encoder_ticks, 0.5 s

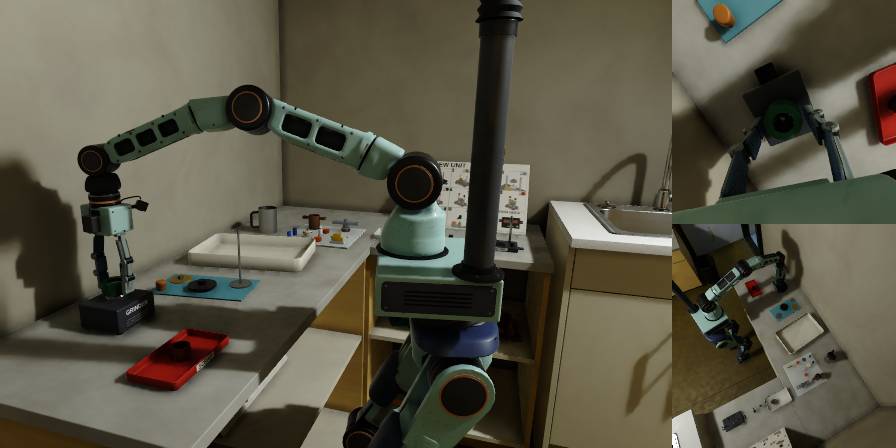R joints 5 63 12 50 -11 68 -65, 699 1 101, -1 0 -100, -94 34 1, 68. Torso joints 377. Camera 81 944 494, 11 -96 -24, -99 -12 1
2101,2768,2179,2619,1921,2820,1303,68,377

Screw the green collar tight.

2154,2783,2314,2621,1789,2832,590,68,377
